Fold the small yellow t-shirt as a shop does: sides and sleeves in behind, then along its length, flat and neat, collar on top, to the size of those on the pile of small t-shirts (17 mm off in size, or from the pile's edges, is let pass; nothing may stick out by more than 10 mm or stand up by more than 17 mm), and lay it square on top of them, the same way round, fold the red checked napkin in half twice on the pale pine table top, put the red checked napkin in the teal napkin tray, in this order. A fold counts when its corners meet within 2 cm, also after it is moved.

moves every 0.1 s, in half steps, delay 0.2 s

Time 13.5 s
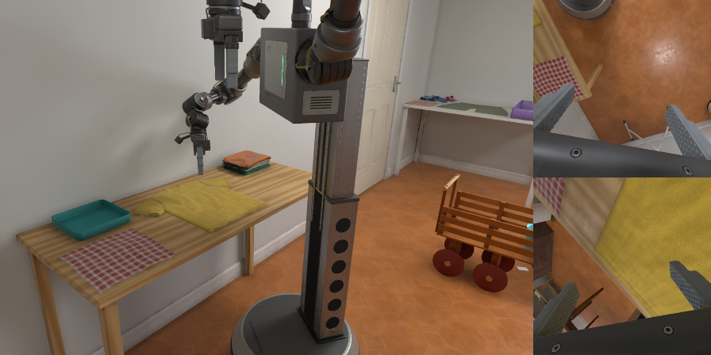C520 R438631624511582444496557582110e461562714 L479520459500600500530500405110e542444456

R526546616533542489500e547468543
R525538614531540490500e539464538
R525530612530536492500e535462533
R524522605528532493500e527462528
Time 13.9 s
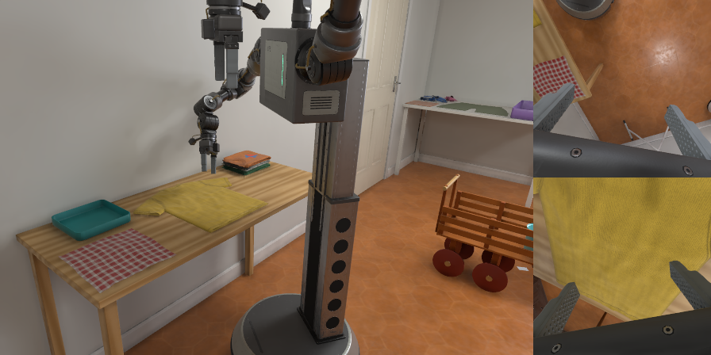C520 R443641648504592462527536589110e470555724 L479520459500600500530500405110e542444456

R523516595527528494500e523466524
R521512587526526497500e518468520
R519508579524522498500e514468517
R517504573521520497500e510470515
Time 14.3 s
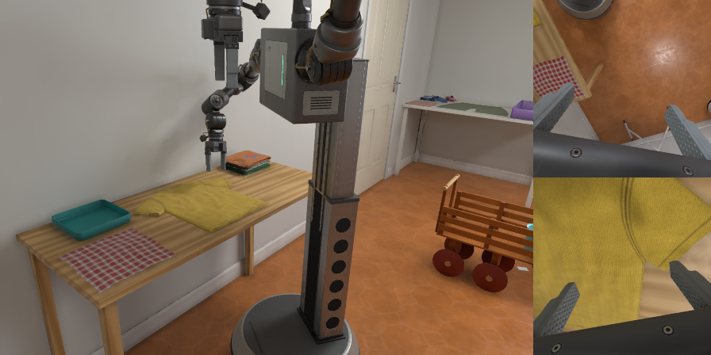C520 R448644668501598479547518587110e476547729 L479520459500600500530500405110e542444456

R515502565520516498500e509476511
R515500556516514500500e507478508
R511498544513512499500
R508498539512510500500
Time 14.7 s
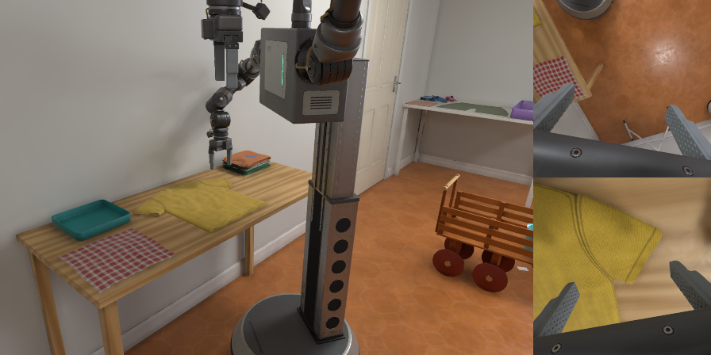C520 R451645682500600492557506582110e478542732 L479520459500600500530500405110e542444456

R505498529510508501500
R504498520507504501500
R504500511504502500500
R503500505
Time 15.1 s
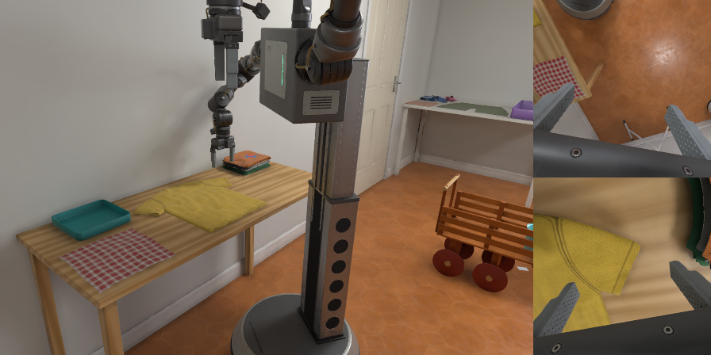C520 R452644688500600499562501578110e477538733 L479520459500600500530500405110e542444456

hold
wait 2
R499500498
R497500499 L498500501 B500500498
R496500497 L497500502 B500500496
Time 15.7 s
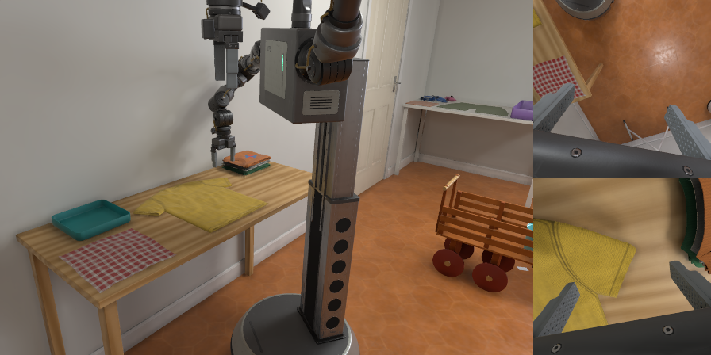C520 R453644689500600500562500578110e477538733 L479520459500600500530500405110e542444456

R496500497 L495500503500502500500 B500500494
R495500496 L493500504 B500500493
R493500495500498500500 L493500504500502500500 B500500491
R491500491500496500500 L493500504 B500500490
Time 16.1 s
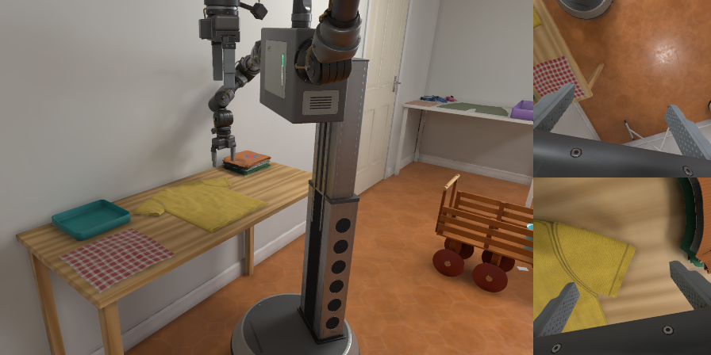C520 R453644689500600500563500577110e479539733 L477521460500600500528500404110e540443456

R487500489500496500500 L493500504500502500500 B500500488
R486500487500496500500 L493500504 B500500487
R483500486500496500500 L493500504 B500500485
R480500484500494500500 L495500503 B500500484
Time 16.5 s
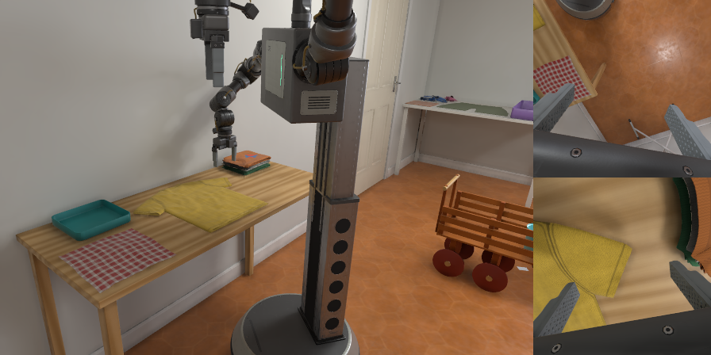C520 R454644690500600500564500577110e484542734 L471521463500600500524500403110e534443457

R479500482500494500500 L495500503500502500500 B500500483
R478500480500494500500 L495500503 B500500481
R477500479500492500500 L495500503 B500500480
R474500478500492500500 L495500503 B500500480
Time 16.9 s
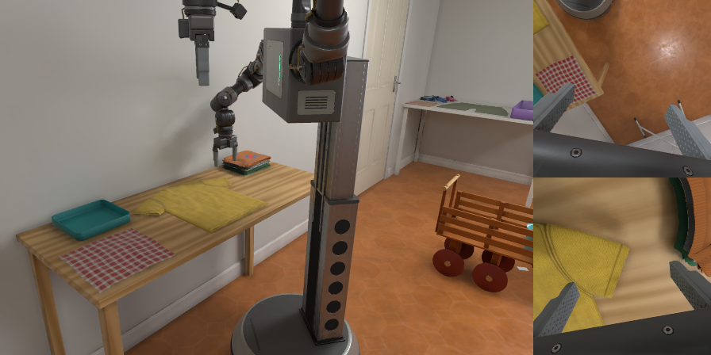C520 R455644691500600500565500576110e490548734 L464521467500600500518500402110e526443458

R470500475500492500500 L495498503500502500500 B500500479
R469500474500492500500 B500500477
R469500474500492500500 L497500502 B500500477
R467500473500490500500 B500500477
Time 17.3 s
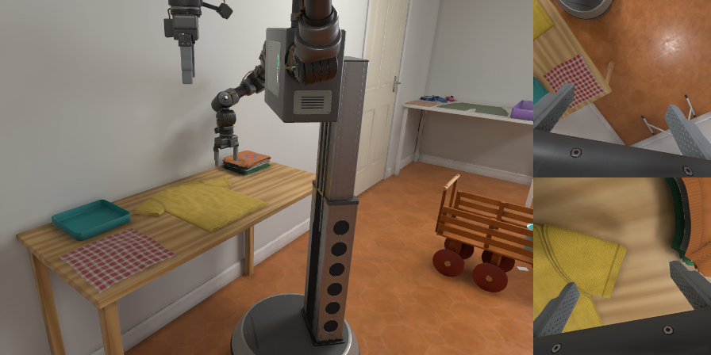C520 R456644691500600500565500576110e495554733 L455520472500600500511500401110e517442460

R466500471500490500500 L498500501 B500500476
R465500469500490500500e461524476 L498500501 B500500475
R465500469500490500500e455512481 L497500504 B500500475
R463498470500490500500e450504484 B500500475
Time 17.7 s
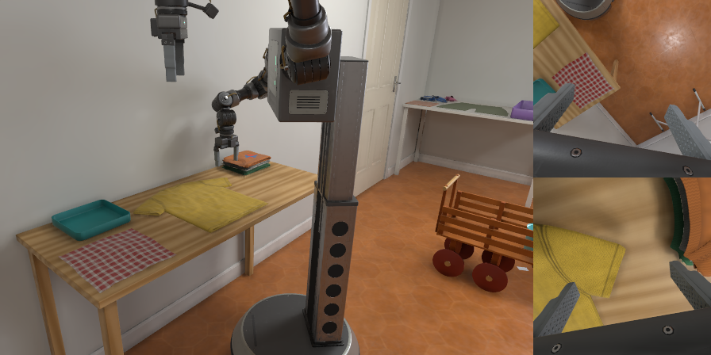C520 R457645692500600500565500576110e499561732 L447521479500600500504500400110e507442462

R465500469500490500500e447502483 B500500475
R463500470500490500500e449502482 B500500475
R462500469500490500500e449502482 B500500476
R464498468500490500500e451502482 L501500497 B500500476
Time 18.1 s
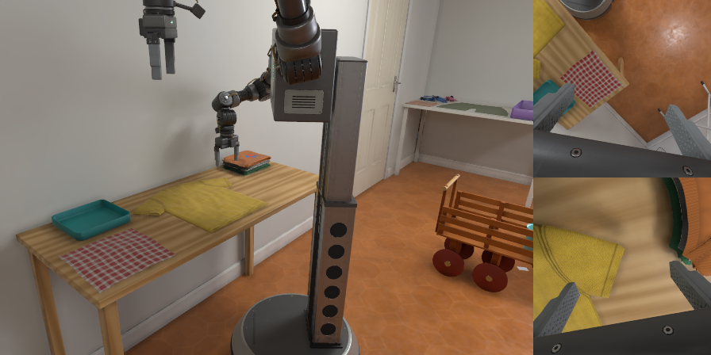C520 R457645692500600500566500575110e499561732 L439521487500600500496500400110e497442465

R465498469500490500500e451502482 B500500476
R465500469500490500500e455504481 B500500477
R464500472500490500500e455504481 L502500499 B500500478
R465500469500490500500e457502480 L503498498 B500500478
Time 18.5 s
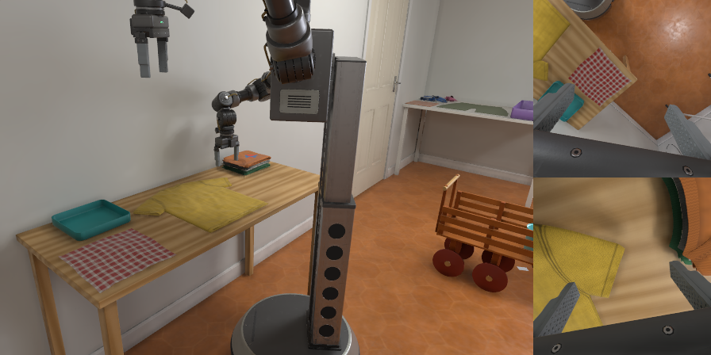C520 R457644692500600500566500575110e499562731 L432521494500600500489500401110e489442468

R467498473500490500500e457502480 B500500478
R468498472500490500500e460502481 L503500498 B500500480
R469500474500490500500e463502482 L503502496 B500500482
R469500474500492500500e464502481 L504500495 B501500482
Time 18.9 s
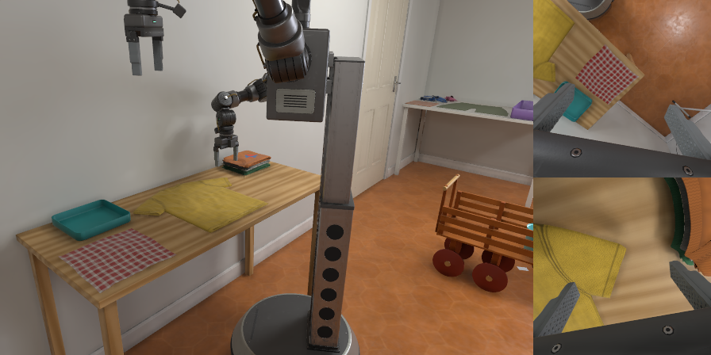C520 R456644692500600500565500576110e500562730 L426520501500600500483500402110e482442471

R470500475500492500500e467504482 L503500494500498500500 B501500483
R472500479501492502500e469502485 L503500496 B500500485
R475500480501494502500e472502486 L503500496 B499500487
R478498480500494500500e473500485 L506498494500498500500 B500500488
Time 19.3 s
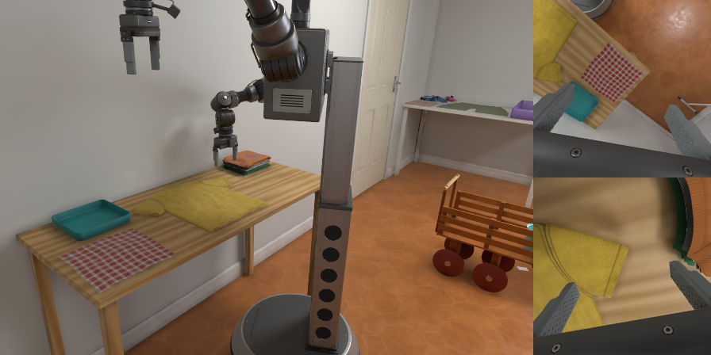C520 R455645691500600500564500577110e499563728 L422521506500600500478500402110e476443473

R480498481500494500500e476500486 L507498492 B500500489
R482500485500494500500 L503500494 B500500491
R485502485500496500500 L503502494 B500500493
R486500487500496500500 L505500493500498500500 B500500494
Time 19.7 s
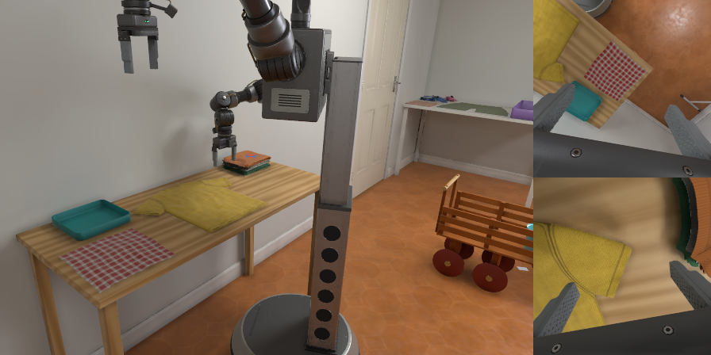C520 R454644690500600500564500577110e499563726 L420520509500600500476500403110e474443474

R488498491 L505500493 B500500496
R491498491500498500500 L506500494500498500500 B500500497
R501500497 L506500494
R509502500 L503500494500498500500 B503500500
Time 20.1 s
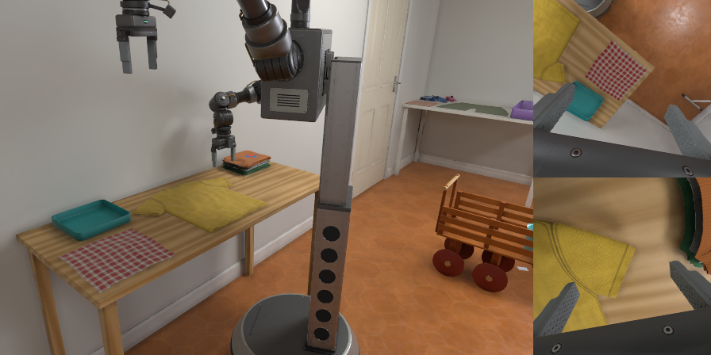C520 R453644689500600500563500578110e498563725 L420521509500600500475500403110e473443474

R512500498 L503498494 B506500501
R515500494 B509500501
R519502494 B511500500
R525502495 L498502501 B513500500
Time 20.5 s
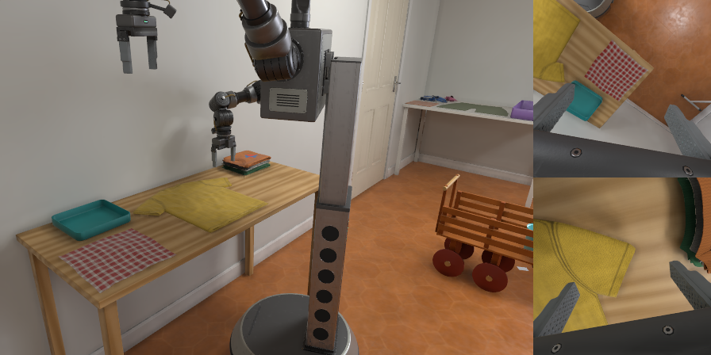C520 R453644689500600500563500578110e497564726 L420520508500600500476500403110e472444474

R527500494 B513500500
R525500495 B512500500
R520500496 B510500500
R514498497 B507500500
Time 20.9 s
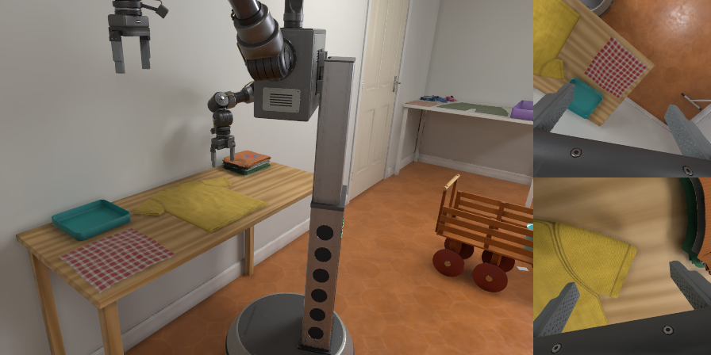C520 R453645689500600500563500578110e495564729 L414521510500600500476500403110e467444475

hold
hold
hold
hold
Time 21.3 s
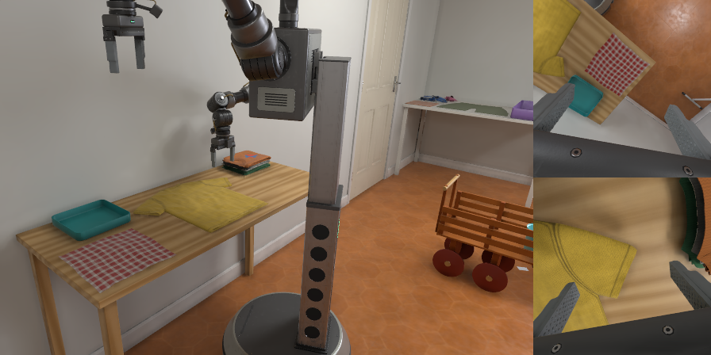C520 R452645689500600500563500578110e494564730 L411521510501600500476500403110e465444475

hold
hold
hold
L499502498
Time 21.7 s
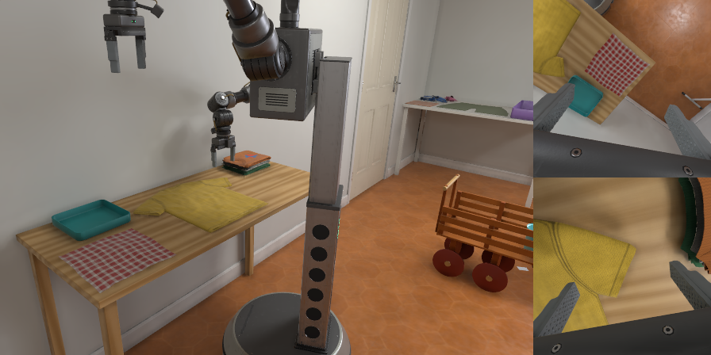C520 R453644689500600500563500578110e494564730 L412520510500600500476500403110e465444475

L494506497504502503500
L485516494508504507500
L477524492513508511500e507526467
L469534490517510514500e507534459
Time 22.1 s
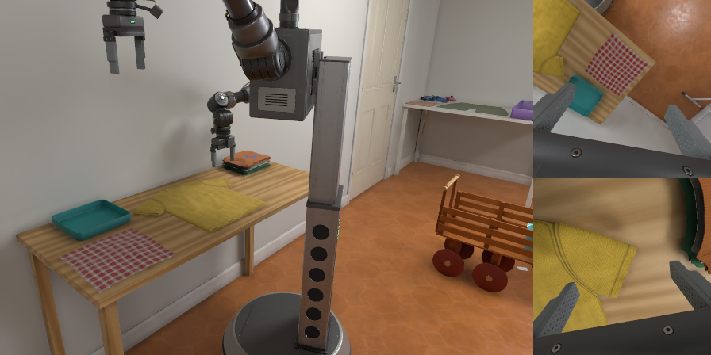C520 R453644689500600500563500578110e494564730 L411521510499600502475501403110e465446473

L460540490520510519500e507544450
L454548496524510523500e508560441
L448552501529510527500e510572435
L443556504532508533500e511586432
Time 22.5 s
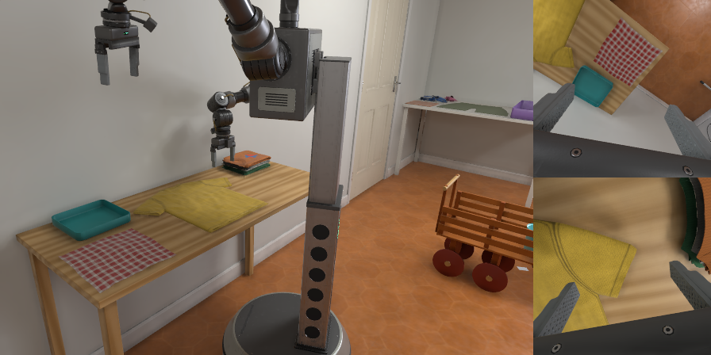C520 R453644689500600500563500578110e494564730 L404529508489598514468510406110e466454464

L438558512536506535500e511598432
L435558520537502539500e509612433
L434554530539498542500e507624439
L435548536542492543500e508634448
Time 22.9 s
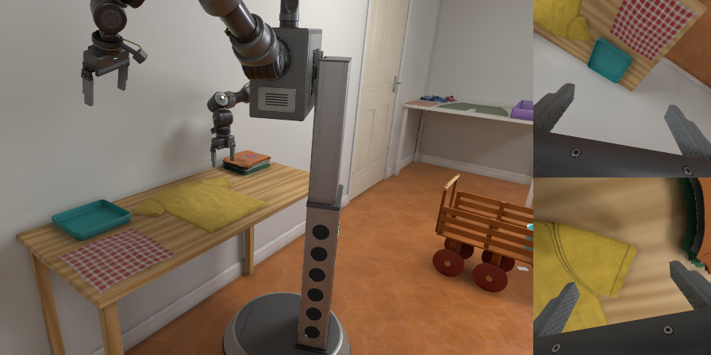C520 R453644689500600500563500578110e494564730 L392540510469588537460524412110e468473450

L437546539543488540500e503642460
L439542543543482540500e500652470
L443536545543476536500
L448534547543470531500e495656496
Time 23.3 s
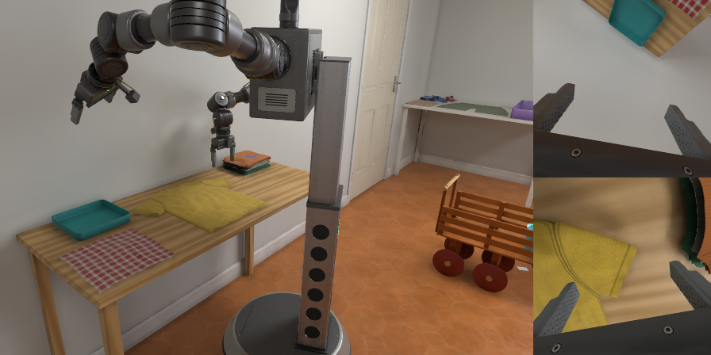C520 R453644689500600500563500578110e494564730 L379550517445561557456536418110e468501442

L456532545542466527500e492646511
L463532545540464519500e489640525
L472538545538464511500e486638537
L481540545537464505500e485632547
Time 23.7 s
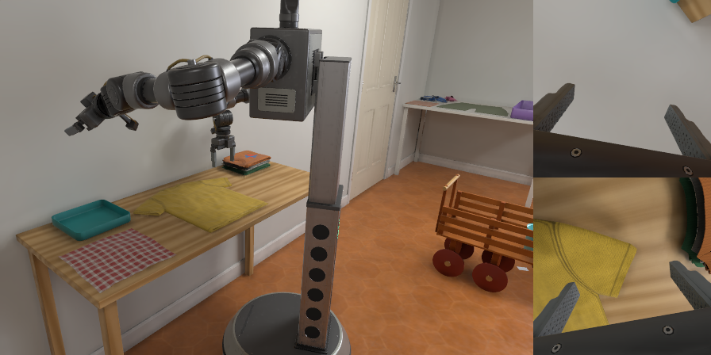C520 R453644689500600500563500578110e494564730 L369557526423531556464552422110e466532443

L490546544536466498500e484622554
L498546547533470493500e485608559
L504546548528474489500e485596563
L509546550524476485500e485584563
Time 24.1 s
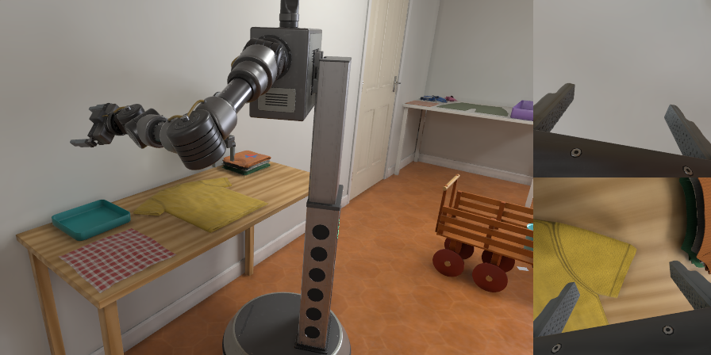C520 R453644689500600500563500578110e494564730 L365566535411517541482570431110e463556454

L514542550521480484500e486572561
L515538547517486486500e489560554
L513532541515490485500e491546546
L513526532511492487500e494534538
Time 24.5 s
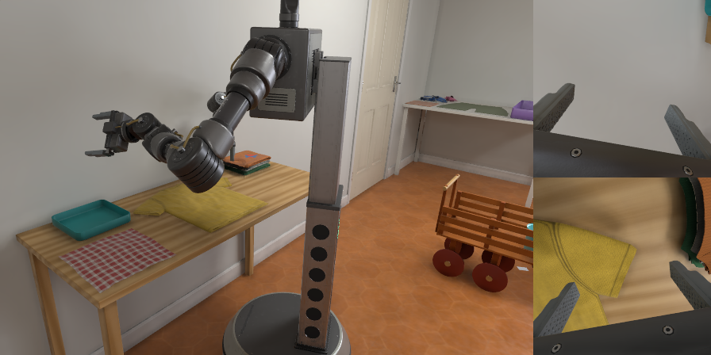C520 R453644689500600500563500578110e494564730 L367575545407521530500582442110e460571466

L511518524507494492500e494522526
L508512514504498495500e497514515
Le499506507
L500500500
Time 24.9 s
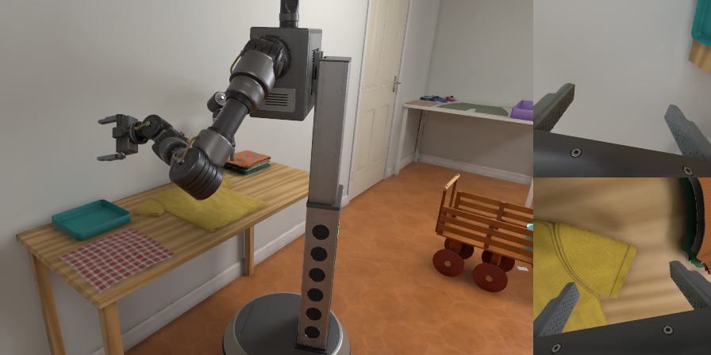C520 R453644689500600500563500578110e494564730 L370580551407526527509585448110e459577472

hold
hold
L501504502499500498500
L508522510496500493500
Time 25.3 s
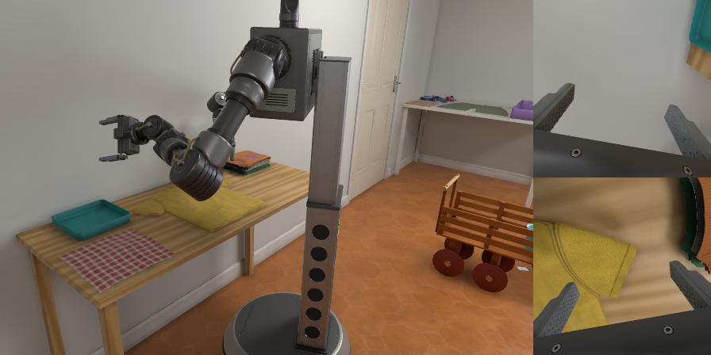C520 R453644689500600500563500578110e494564730 L370580552408526528509586449110e459577472

L521556525490502485500
L541598546482506476500
L567638568474512466500
L600668589465520458500e519558567
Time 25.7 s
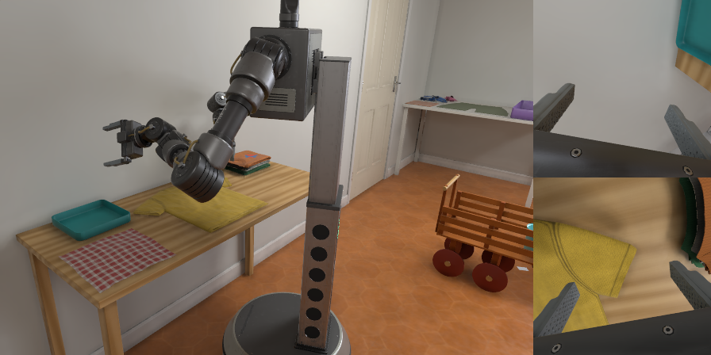C520 R453644689500600500563500578110e494564730 L374591557411537527516581443110e460581476

L633680607459528452500
L672682624455538447500
L709670633452550447500e546568612
L731640632451558449500e554562619
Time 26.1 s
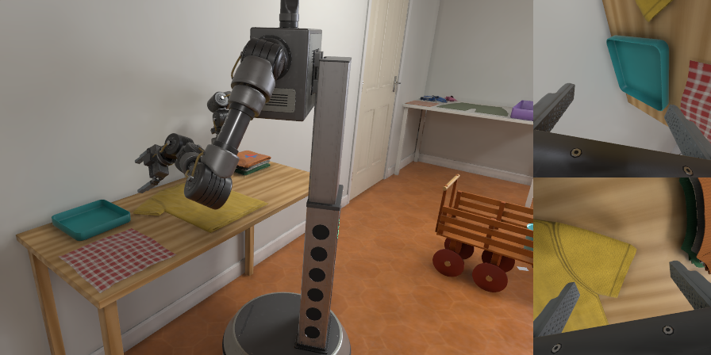C520 R453644689500600500563500578110e494564730 L400627578434570527525554420110e466594493

L751612631450568452500e565556629
L750574617455572456500
L743542603461574462500
L716512584465572469500e571522616
